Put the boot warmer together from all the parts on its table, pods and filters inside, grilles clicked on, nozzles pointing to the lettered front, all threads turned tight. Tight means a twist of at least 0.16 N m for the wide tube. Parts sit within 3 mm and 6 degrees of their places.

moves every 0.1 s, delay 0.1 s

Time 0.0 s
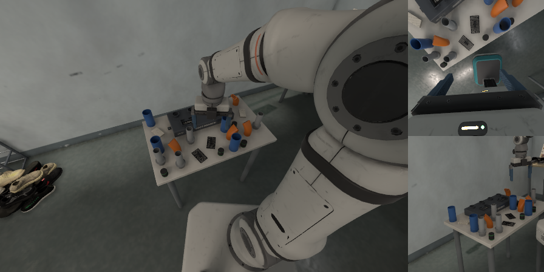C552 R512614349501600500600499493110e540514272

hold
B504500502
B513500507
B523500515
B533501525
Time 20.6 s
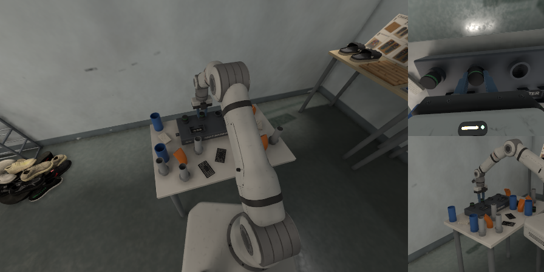C552 R502669422500600499596500527033e522563346

hold
hold
hold
hold
R501480499500497500500
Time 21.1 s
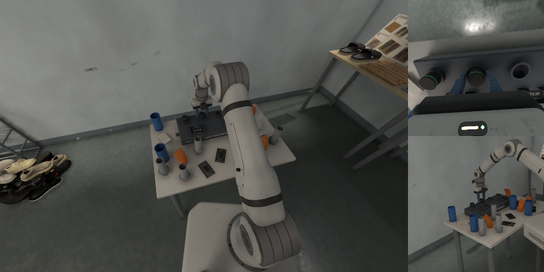C552 R502669422500600499596500527046e522563346

R504462496500494500506
R515455486500488500500
R527463474500481500500
R538475464500477500500
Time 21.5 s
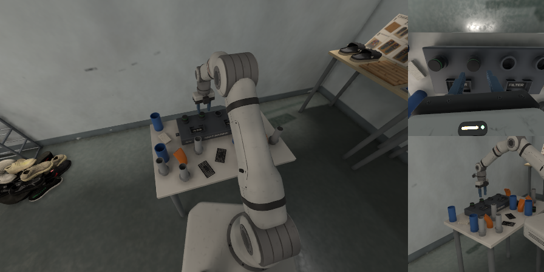C552 R507655418500600499592500539052e524554341

R545486457500477500500
R548494455500476499500
R549496454500476499500
R549496454500476500500
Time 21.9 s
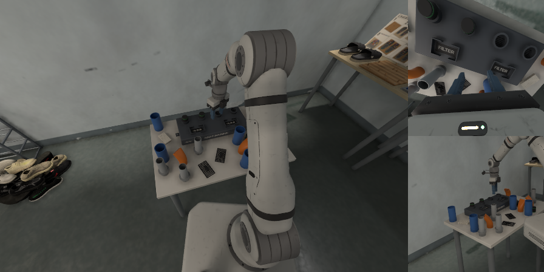C552 R526650399501600500572500569052e533538327

R549496454500476500500
R548496454499476499500
R548496454499476499500
R549496455500476499500
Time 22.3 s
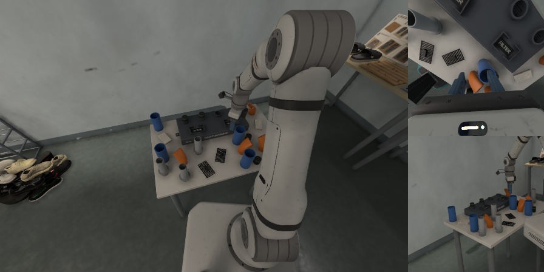C552 R546648379500600500544500590052e543528314

R549498455500476499500
R548504455499476499500
R545513458499477499500
R536531467500477500500
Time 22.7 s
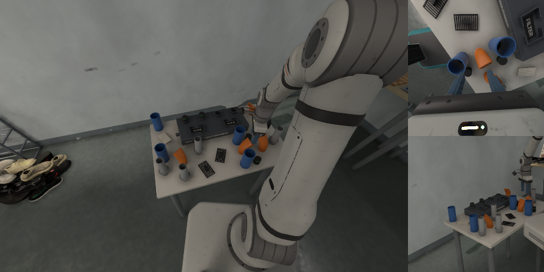C552 R566649360500600500510500600052e551522301

R524546478500478500500
R513550489499484499500
R505542496500492499500
R500524498500497499500
